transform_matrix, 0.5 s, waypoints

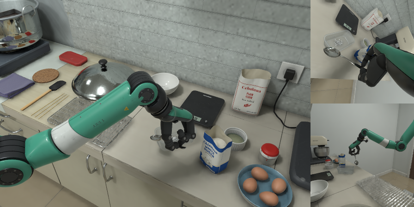R 585 -451 146, -23 -27 -93, 92 -39 -11, 0, tips 25 43 133, 28 67 135, 9 55 88. Camera 79 -635 754, 68 37 -63, 48 -87 1
matrix: 0.332 0.916 -0.227 0.585 0.880 -0.387 -0.274 -0.451 -0.338 -0.109 -0.935 0.146; gripper: 0.000; thumb: 0.025 0.043 0.133; index: 0.028 0.067 0.135; middle: 0.009 0.055 0.088

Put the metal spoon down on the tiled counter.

matrix: 0.119 0.993 -0.014 0.571 0.992 -0.120 -0.027 -0.435 -0.028 -0.010 -1.000 0.054; thumb: 0.026 0.047 0.132; index: 0.028 0.065 0.135; middle: 0.008 0.055 0.088
